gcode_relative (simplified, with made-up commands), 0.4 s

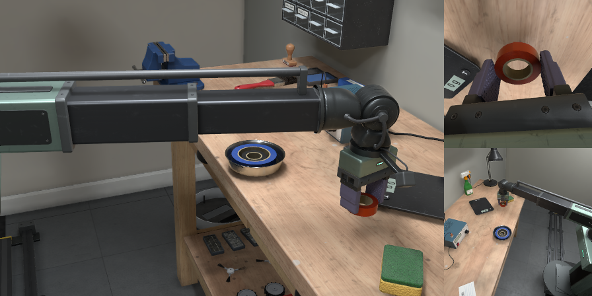R 791 -213 71, 0 0 -100, -97 -24 0, 56. Camera 253 -936 610, 30 84 -45, 94 -34 0

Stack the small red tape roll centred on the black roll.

G91 G1 X0.1 Y0.0 Z-2.3 A0.0 B0.0 C0.0 S50.4
